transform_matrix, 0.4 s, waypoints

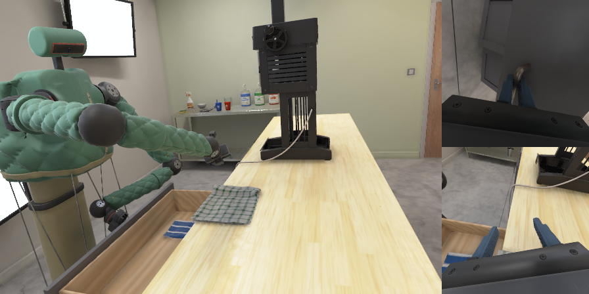R 716 162 1079, 1 84 -54, 93 19 32, 70. L 306 -42 787, 82 -3 -58, 58 -2 82, 12. Camera 1092 -1110 1499, -28 93 -26, 96 26 -10
right matrix: -0.374 0.927 0.013 0.716 0.507 0.193 0.840 0.162 0.777 0.321 -0.542 1.079; gripper: 0.070
left matrix: 0.040 0.577 0.816 0.306 0.999 -0.023 -0.032 -0.042 0.000 0.816 -0.578 0.787; gripper: 0.012

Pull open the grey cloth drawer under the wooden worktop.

right matrix: 0.167 0.955 0.247 0.701 0.248 -0.283 0.926 0.153 0.954 -0.093 -0.284 1.091
left matrix: 0.042 0.576 0.816 0.306 0.999 -0.023 -0.035 -0.043 -0.001 0.817 -0.576 0.788; gripper: 0.000
